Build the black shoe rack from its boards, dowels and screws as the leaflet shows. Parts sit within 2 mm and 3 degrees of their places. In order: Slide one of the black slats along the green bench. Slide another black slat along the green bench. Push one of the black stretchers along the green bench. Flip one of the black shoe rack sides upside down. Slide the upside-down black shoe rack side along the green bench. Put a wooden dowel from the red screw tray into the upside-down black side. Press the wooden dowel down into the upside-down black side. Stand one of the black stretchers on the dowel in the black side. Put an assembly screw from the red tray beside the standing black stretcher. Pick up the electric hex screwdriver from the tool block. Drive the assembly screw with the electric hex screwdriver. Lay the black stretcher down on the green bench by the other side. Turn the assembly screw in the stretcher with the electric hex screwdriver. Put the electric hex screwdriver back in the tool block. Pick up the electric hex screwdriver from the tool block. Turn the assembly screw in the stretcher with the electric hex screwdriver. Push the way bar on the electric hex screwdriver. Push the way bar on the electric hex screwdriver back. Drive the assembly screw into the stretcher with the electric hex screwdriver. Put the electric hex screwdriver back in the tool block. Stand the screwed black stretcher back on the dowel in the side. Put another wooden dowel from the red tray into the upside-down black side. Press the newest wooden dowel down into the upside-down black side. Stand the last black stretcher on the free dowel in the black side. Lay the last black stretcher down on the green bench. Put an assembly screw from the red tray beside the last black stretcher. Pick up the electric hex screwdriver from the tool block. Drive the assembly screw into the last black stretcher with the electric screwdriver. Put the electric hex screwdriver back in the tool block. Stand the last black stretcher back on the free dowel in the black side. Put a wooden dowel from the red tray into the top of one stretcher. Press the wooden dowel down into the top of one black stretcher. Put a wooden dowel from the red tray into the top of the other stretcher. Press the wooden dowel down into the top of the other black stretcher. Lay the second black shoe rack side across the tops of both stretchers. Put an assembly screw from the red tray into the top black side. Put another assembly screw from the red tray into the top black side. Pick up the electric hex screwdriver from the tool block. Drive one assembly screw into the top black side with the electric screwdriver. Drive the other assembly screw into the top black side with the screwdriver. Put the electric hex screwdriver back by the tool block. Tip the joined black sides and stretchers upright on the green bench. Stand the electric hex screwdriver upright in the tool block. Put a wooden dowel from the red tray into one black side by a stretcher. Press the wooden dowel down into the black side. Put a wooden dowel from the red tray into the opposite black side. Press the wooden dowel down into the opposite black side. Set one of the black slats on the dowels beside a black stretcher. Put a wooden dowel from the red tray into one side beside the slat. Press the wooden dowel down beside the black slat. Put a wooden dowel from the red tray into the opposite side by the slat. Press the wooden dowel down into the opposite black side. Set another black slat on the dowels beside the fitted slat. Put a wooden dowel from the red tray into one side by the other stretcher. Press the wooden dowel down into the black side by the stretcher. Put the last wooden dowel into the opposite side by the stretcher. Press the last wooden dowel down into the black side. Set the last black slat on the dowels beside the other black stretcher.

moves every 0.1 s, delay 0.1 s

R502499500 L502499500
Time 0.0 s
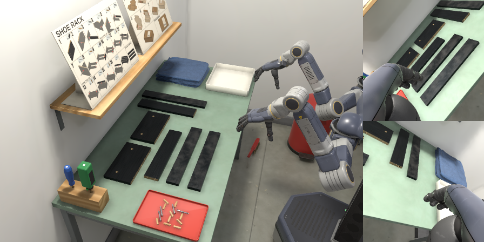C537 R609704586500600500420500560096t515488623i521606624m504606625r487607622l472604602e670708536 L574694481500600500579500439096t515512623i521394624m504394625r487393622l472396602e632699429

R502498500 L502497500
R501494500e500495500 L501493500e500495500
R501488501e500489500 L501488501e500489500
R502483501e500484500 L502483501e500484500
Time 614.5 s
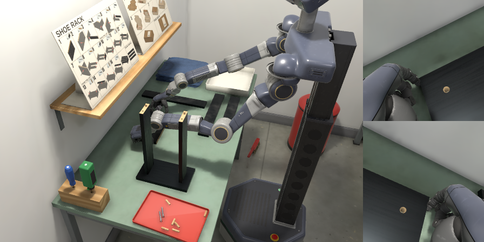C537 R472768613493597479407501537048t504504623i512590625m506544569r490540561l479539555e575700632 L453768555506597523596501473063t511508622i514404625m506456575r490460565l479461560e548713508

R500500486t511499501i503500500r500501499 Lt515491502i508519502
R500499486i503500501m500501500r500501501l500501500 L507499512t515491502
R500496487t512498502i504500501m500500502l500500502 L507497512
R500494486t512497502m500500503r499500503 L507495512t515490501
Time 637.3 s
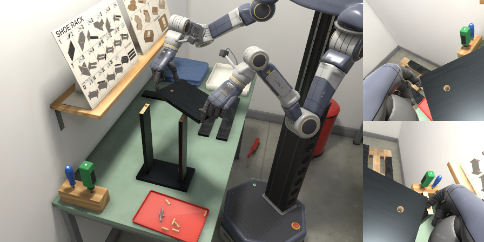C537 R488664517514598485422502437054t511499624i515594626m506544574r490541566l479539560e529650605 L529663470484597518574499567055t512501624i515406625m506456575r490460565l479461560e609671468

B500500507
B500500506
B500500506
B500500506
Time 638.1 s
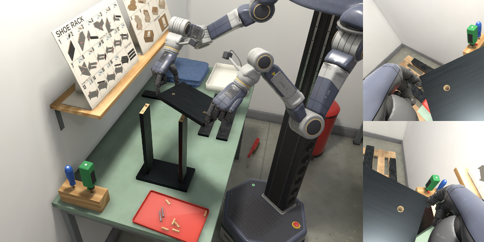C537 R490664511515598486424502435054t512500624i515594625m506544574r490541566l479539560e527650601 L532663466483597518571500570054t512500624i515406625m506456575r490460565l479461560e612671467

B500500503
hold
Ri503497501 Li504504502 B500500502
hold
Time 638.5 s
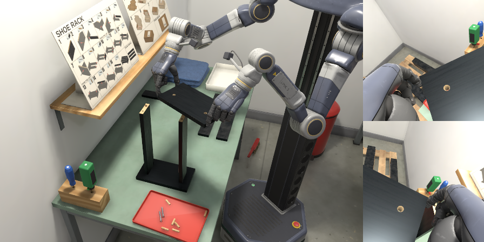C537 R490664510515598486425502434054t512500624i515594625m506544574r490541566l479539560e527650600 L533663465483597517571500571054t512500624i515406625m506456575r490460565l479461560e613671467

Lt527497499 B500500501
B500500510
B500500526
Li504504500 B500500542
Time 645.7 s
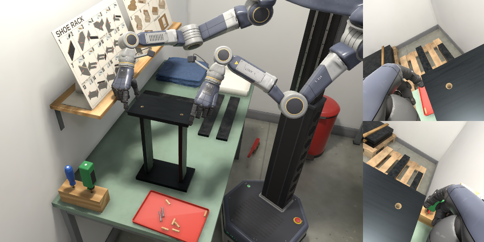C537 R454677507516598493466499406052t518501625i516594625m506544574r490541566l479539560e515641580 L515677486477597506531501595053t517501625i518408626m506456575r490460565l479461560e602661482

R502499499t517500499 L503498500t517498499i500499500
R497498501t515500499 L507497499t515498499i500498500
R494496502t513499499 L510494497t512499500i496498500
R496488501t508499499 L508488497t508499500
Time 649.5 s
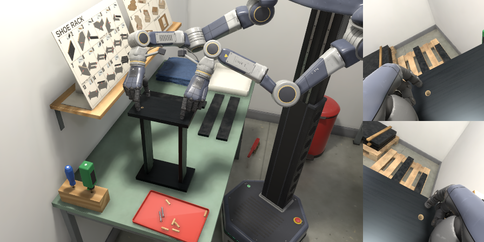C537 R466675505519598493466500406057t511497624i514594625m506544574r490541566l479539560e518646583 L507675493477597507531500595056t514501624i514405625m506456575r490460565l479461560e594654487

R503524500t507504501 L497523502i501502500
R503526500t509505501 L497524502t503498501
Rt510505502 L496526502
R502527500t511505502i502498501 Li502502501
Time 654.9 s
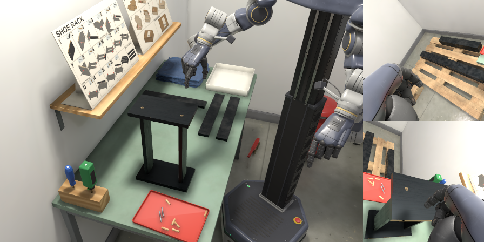C537 R516656514502600500426501433055t515499624i515594625m506544574r490541566l479539560e525655591 L603664419502600499574499567055t515501624i515406625m506456575r490460565l479461560e651677465

hold
R501500501 L500500502
R501501502
L500500502
hold
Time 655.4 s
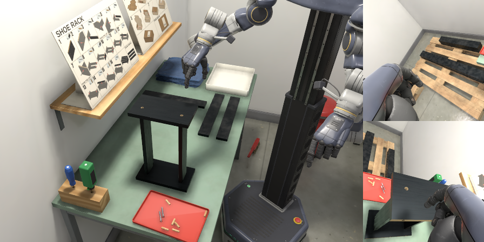C537 R516657514502600500426502432055t515499624i515594625m506544574r490541566l479539560e525655591 L603664420502600499574499567055t515501624i515406625m506456575r490460565l479461560e651677466

L501500501
hold
B501501497
B503505490
B505509480
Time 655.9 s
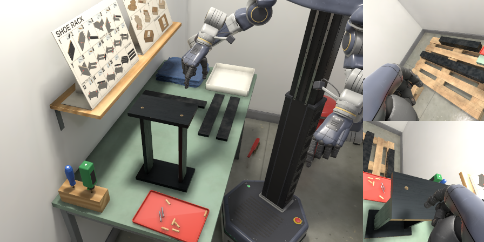C537 R516657514502600500426501433055t515499624i515594625m506544574r490541566l479539560e525655591 L603664420502600499574500567055t515501624i515406625m506456575r490460565l479461560e651677465

B507513471
R501499498 B510517463
B512521455
B514524447
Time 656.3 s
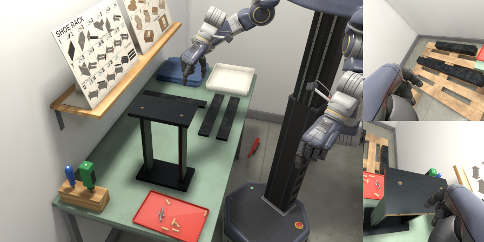C537 R515657518502600500421501439055t515499624i515594625m506544574r490541566l479539560e530655594 L593664417502600498579500561055t515501624i515406625m506456575r490460565l479461560e645677458

B516527440
B519529434
B520531429
B521533425
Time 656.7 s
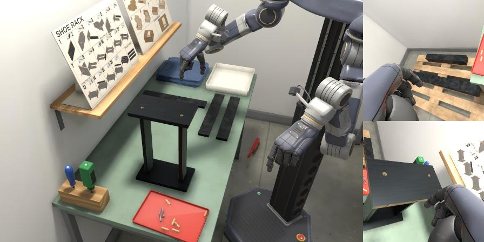C537 R513656526502600500411501454055t515499624i515594625m506544574r490541566l479539560e542655598 L572664413501600498589500546055t515501624i515406625m506456575r490460565l479461560e630677444

B522534422
B522535421
B522536420
B522536420
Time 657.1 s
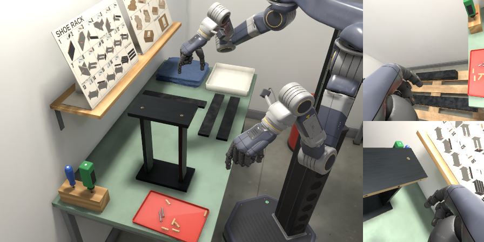C537 R513656538502600499403501477055t515499624i515594625m506544574r490541566l479539560e558655601 L543665413501600498597499523055t515501624i515406625m506456575r490460565l479461560e608677430

B522534421
B522533424
B521532428
B519530432
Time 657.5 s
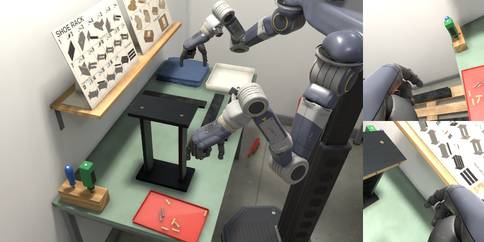C537 R516656549501600499400501501055t515499624i515594625m506544574r490541566l479539560e574655600 L515665421501600498600499499055t515501624i515406625m506456575r490460565l479461560e582677422

B517527438
B515525444
B513522452
B511518459
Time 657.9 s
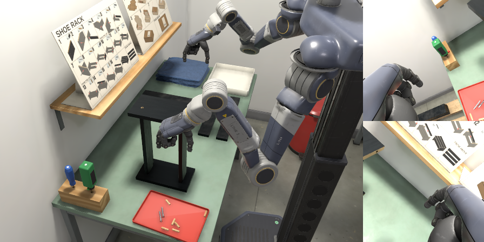C537 R519657557501600499402502520055t515499624i515594625m506544574r490541566l479539560e587655596 L494665432500600498598499480055t515501624i515406625m506456575r490460565l479461560e560677420

B508514468
B506511477
B503507486
hold
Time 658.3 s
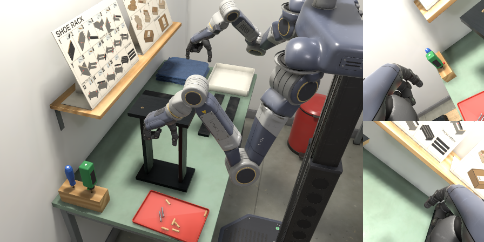C537 R522657561501600499405502530055t515499624i515594625m506544574r490541566l479539560e593655593 L484665439500600498595499470055t515501624i515406625m506456575r490460565l479461560e548677421

hold
hold
hold
hold
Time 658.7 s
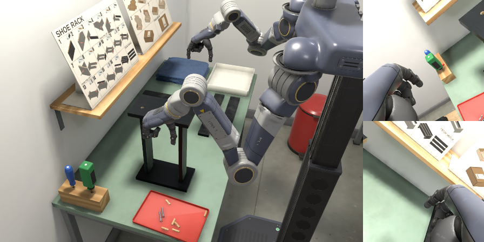C537 R523656562501600498405501531055t515499624i515594625m506544574r490541566l479539560e594655592 L484664440500600498595500469055t515501624i515406625m506456575r490460565l479461560e547677421

hold
hold
hold
hold
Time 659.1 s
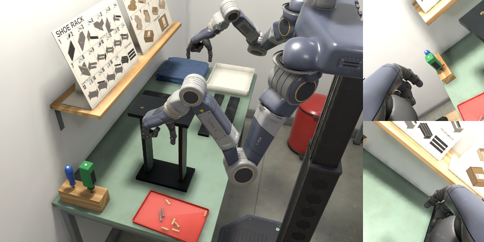C537 R522657562501600498405502531055t515499624i515594625m506544574r490541566l479539560e594655593 L483665440500600498595499469055t515501624i515406625m506456575r490460565l479461560e547677421

hold
R501500500 L501500500
R501504500e499504500 L501504500e499504500
R501511499e499511500 L501511500e499511500
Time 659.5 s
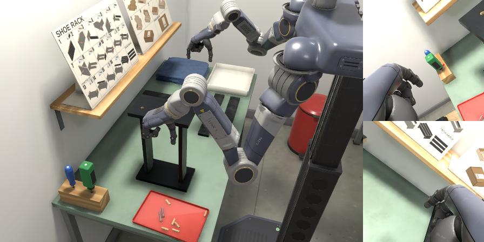C537 R523657562501600498405501531055t515499624i515594625m506544574r490541566l479539560e594655592 L484664440500600498595500469055t515501624i515406625m506456575r490460565l479461560e547677421

R501518499e499518500 L501518499e500518500
R501523499e501522499 L501523499e502522501
R501525500e503525498 L501526499e504523502
R502522500e501523499 L501523500e502521501
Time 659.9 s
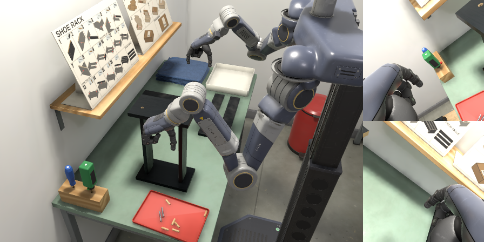C537 R522664562501600498405502531055t515499624i515594625m506544574r490541566l479539560e594662592 L484672440500600498595499469055t515501624i515406625m506456575r490460565l479461560e548685421

R502521500e501521499 L501520500e500521500
R501520500e500520500 L501519499e499520500
R501519500e499519500 L501519499e499520500
R501518499e498519500 L501519500e499520499
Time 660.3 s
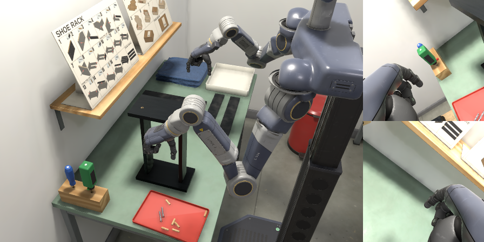C537 R523674562501600498405501531055t515499624i515594625m506544574r490541566l479539560e595672592 L483682440500600498595499469055t515501624i515406625m506456575r490460565l479461560e549694421

R501519499e499520500 L501519500e499520500
R501520499e500520500 L501519499e499520500
R501518500e499519501 L502518500e498519499
R501512500e495515503 L502512500e493516498
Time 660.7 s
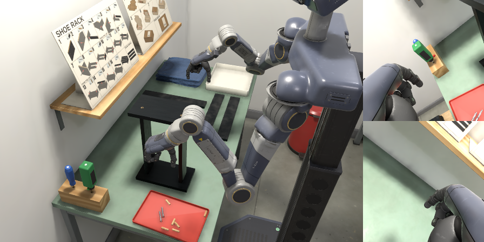C537 R522683562501600498405501531055t515499624i515594625m506544574r490541566l479539560e595681592 L483691440500600498595499469055t515501624i515406625m506456575r490460565l479461560e549703421

R501505500 L501505499e494508498
hold
hold
R502500499
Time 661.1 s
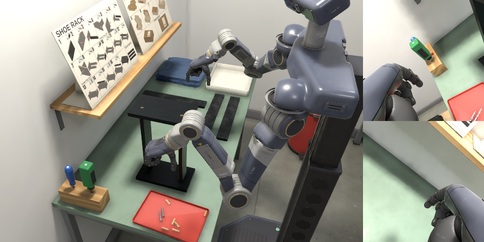C537 R522686562501600499405501531055t515499624i515594625m506544574r490541566l479539560e594685593 L483694440500600498595500469055t515501624i515406625m506456575r490460565l479461560e547707420

hold
L501500500
Li500499500
Lt500504500i500495500
Lt500508500i500491499
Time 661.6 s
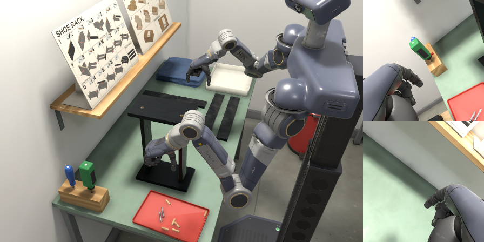C537 R523686562501600498405502531055t515499624i515594625m506544574r490541566l479539560e594685592 L484694440500600498595499469056t515501624i515405625m506456575r490460565l479461560e547707421

Lt500510499i500491498
Lt500507499i500494499
hold
hold
hold
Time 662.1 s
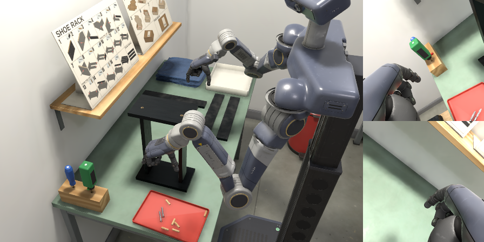C537 R523686562501600498405501531055t515499624i515594625m506544574r490541566l479539560e594685592 L484694440500600498595499469072t515512623i515394623m506456575r490460565l479461560e547707421

hold
Le500498491
L501499500e501496480
Le501493474
Le502492472
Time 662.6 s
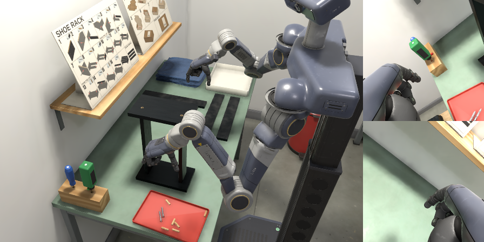C537 R523687562501600498405502531055t515499624i515594625m506544574r490541566l479539560e594685592 L484694440500600497595499469072t515512623i515394624m506456575r490460565l479461560e548706416

Le502490471
Le502488470
Le502485469
Le502483469
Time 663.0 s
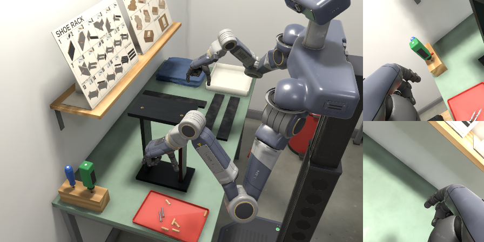C537 R523686562501600498405501531055t515499624i515594625m506544574r490541566l479539560e594685592 L484694440500600497595499469072t515512623i515394624m506456575r490460565l479461560e549702404

Le502480468
Le501476467
Le501473467
Le501470469
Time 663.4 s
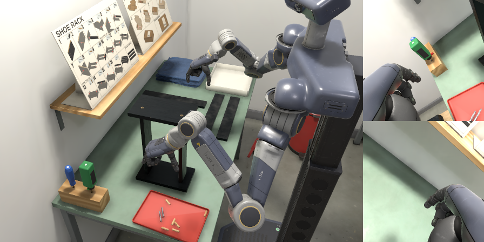C537 R523687562501600498405502531055t515499624i515594625m506544574r490541566l479539560e594685592 L484694440500600497595499469072t515512623i515394624m506456575r490460565l479461560e549693389

L501499500e501466470
Le501462471
Le501460474
Le500457477
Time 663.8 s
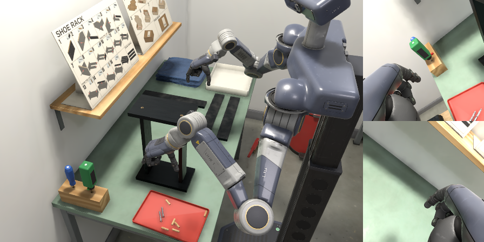C537 R523686562501600498405502531055t515499624i515594625m506544574r490541566l479539560e594685592 L484695440500600497595499469072t515512623i515394624m506456575r490460565l479461560e550678376

Le500455480
Le499453484
Le498451489
Le499449491
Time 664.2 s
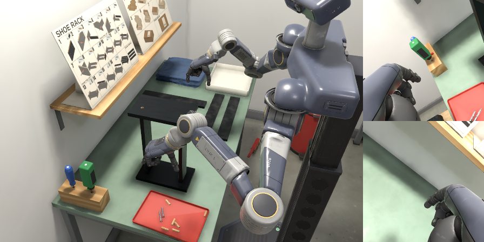C537 R523686562501600499405501531055t515499624i515594625m506544574r490541566l479539560e594685592 L484695440500600497595499469072t515512623i515394624m506456575r490460565l479461560e550658367

Le498449496
Le498451500
Le497450505
Le498466505
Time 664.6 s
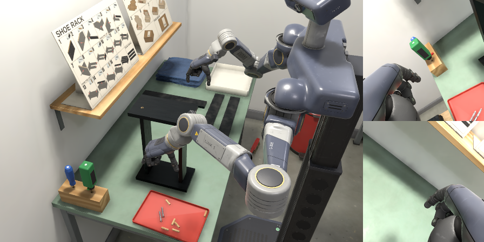C537 R522686562501600498405502531055t515499624i515594625m506544574r490541566l479539560e594685592 L484694440500600497595499469072t515512623i515394624m506456575r490460565l479461560e549635365

hold
hold
hold
L501510499502498500500t500496501i500509502
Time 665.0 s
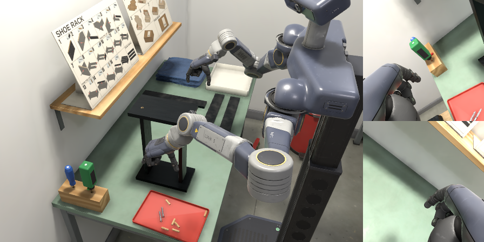C537 R523686562501600498405502531055t515499624i515594625m506544574r490541566l479539560e594685592 L484694440500600498595499469072t515512623i515394624m506456575r490460565l479461560e549627366

L501522499504496500500t500489502i500517500
L500534498506493500500t500488501i500516497e499531498
Re500500500 L499542498507491500500t500488499i500512491e502539497
L500547498508491500500t500490494i501512484e507548498
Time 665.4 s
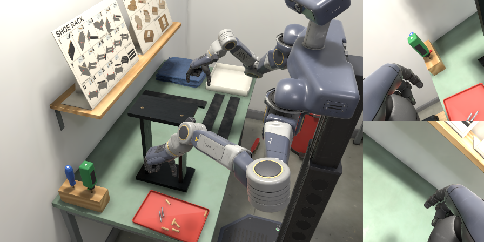C537 R523686562501600499405501531055t515499624i515594625m506544574r490541566l479539560e594685592 L483703440500600503597501475054t515503625i515411624m506456575r490460565l479461560e549635365

L500548498508491500500t500489488i501511487e511550500
L501548498508490500500t500489484i501510492e514551504
L501548498508490500500t500490487i501509498e517550507
L500548499508490500500t501488493i502512500e519548510
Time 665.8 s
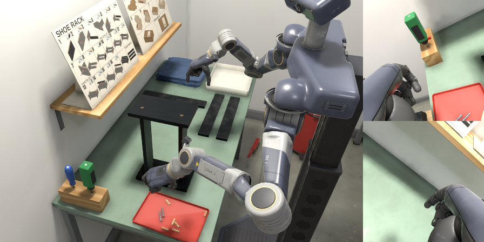C537 R522686562501600499405502531055t515499624i515594625m506544574r490541566l479539560e594685592 L483725439500599516599502490032t516488614i516425608m506456575r490460565l479461560e554656365

L500548498508490500500t501490498i501505500e520546513
L500549498508490500500t502489499i501505499e521544516
L500548498508490500500i500503500e520540519
L500543499507491500500t501495500
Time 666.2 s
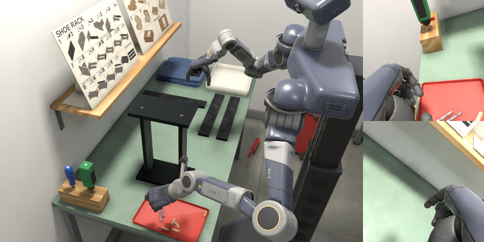C537 R523687562501600499405502531055t515499624i515594625m506544574r490541566l479539560e594685592 L482747439497596528600502505015t517475607i518434608m506456575r490460565l479461560e562677371

L501537499506493500500t499503499i500503499m500500499
L501527499504495500500t500495497i502510495m500500497r500499498l500500498
L501517499503496500500t500498500i500501500m500501500r500500501l500501500
L501507499m500500501l500500501
